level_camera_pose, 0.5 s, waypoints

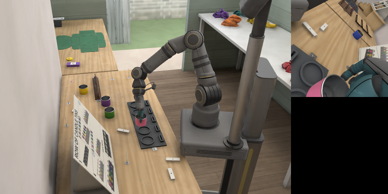R -13 864 1190, -1 100 0, -1 0 -100, 33, tips 13 8 104, 13 70 105, 5 38 53. Base. Camera 971, 1 53 85, 100 -1 0
R497716547499600500499500400033t500500500i500500500m500500500 B500500500

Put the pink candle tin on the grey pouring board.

R505727531500600499522499402018t500512499i501488499
